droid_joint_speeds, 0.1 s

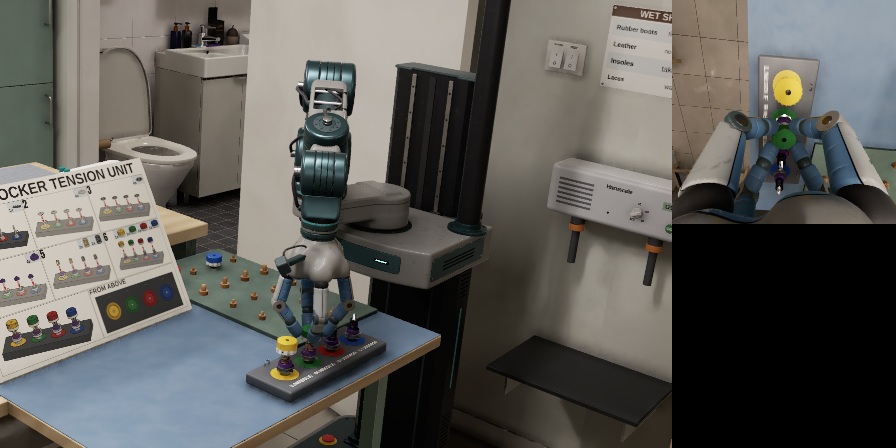R joints 17 -53 41 74 -1 66 168, 600 234 85, 0 0 -100, -66 -75 0, 27, tips 0 -23 157, 23 0 157, 0 23 157, -23 0 157. Torso joints 586. Base. Camera 1753 1059 722, -78 -54 -31, -59 80 9

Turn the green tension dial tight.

[0.00, 0.00, 0.00, 0.00, 0.00, 0.00, 0.00, 0.80, 0.000, -0.023, 0.001, 0.033, 0.000, 0.013, 0.000, 0.034, -0.008, -0.035, 0.000, -0.006, 0.000, 0.000, 0.000, 0.00]
